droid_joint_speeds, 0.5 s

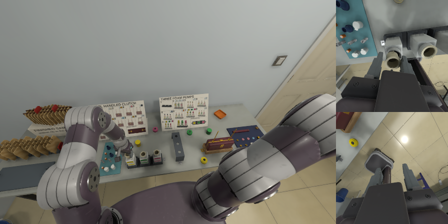R joints 80 9 20 119 0 32 -40, 112 -493 302, 0 0 -100, -64 -76 0, 53. L joints -6 34 32 97 0 17 -18, 418 150 149, -1 0 -100, -41 -91 0, 46. Torso joints 814. Base. Camera 19 -21 910, 67 -16 -72, -24 -97 0

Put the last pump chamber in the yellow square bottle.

[0.00, 0.00, 0.00, 0.00, 0.00, 0.00, 0.00, 0.44, 0.00, -0.09, -0.02, 0.05, 0.00, 0.06, 0.00, 0.55, 0.000, 0.000, 0.000, 0.000]
